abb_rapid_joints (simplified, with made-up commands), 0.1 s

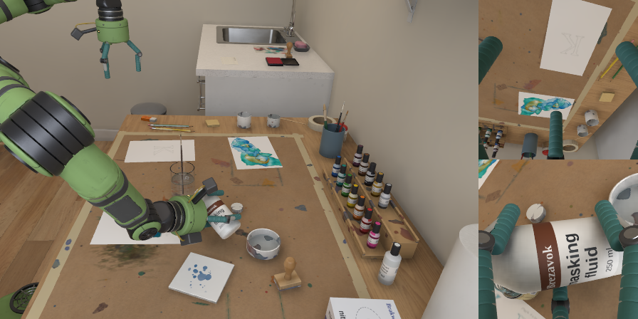R joints 42 100 -102 113 -69 -41 -34, 398 -500 75, 92 -8 -38, -2 -99 17, 74. L joints 107 9 -86 86 106 -98 78, 441 -30 293, 0 0 -100, 0 100 0, 102. Torso joints 689. Camera -114 -975 622, 66 56 -50, 67 -74 4
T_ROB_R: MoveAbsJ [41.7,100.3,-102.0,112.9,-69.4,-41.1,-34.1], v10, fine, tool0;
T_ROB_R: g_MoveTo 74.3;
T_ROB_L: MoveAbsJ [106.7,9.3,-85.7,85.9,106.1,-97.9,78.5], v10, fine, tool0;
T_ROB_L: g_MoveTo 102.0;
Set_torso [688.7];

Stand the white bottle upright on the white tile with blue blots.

T_ROB_R: MoveAbsJ [41.6,102.3,-102.6,111.0,-80.2,-39.4,-13.2], v80, fine, tool0;
T_ROB_R: g_MoveTo 72.6;
T_ROB_L: MoveAbsJ [106.7,9.3,-85.7,86.0,106.1,-97.9,78.5], v10, fine, tool0;
